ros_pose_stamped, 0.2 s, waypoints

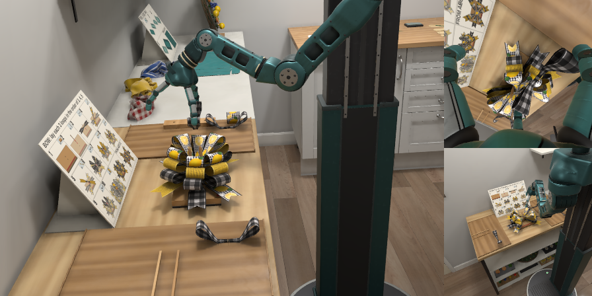R -74 -557 1062, 1 -17 -99, -3 99 -17, 148, tips 0 -95 144, 84 49 144, -85 49 144. Base. Camera 1426 -359 1633, -90 -5 -42, -2 100 -7
pose: {position: {x: -0.0738, y: -0.5571, z: 1.0616}, orientation: {x: -0.013, y: 0.996, z: -0.084, w: 0.003}}
gripper: {position: 0.1478}
thumb: {thumb_x: 0.0000, thumb_y: -0.0949, thumb_z: 0.1445}
index: {index_x: 0.0844, index_y: 0.0487, index_z: 0.1441}
middle: {middle_x: -0.0847, middle_y: 0.0489, middle_z: 0.1445}
base: {forward: 0.0000, left: 0.0000, turn_left: 0.000}

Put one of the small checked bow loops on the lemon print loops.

pose: {position: {x: -0.0743, y: -0.5571, z: 1.0616}, orientation: {x: -0.013, y: 0.996, z: -0.084, w: 0.003}}
thumb: {thumb_x: 0.0000, thumb_y: -0.0948, thumb_z: 0.1443}
index: {index_x: 0.0764, index_y: 0.0447, index_z: 0.1482}
middle: {middle_x: -0.0771, middle_y: 0.0441, middle_z: 0.1486}
base: {forward: 0.0053, left: 0.0000, turn_left: 0.000}
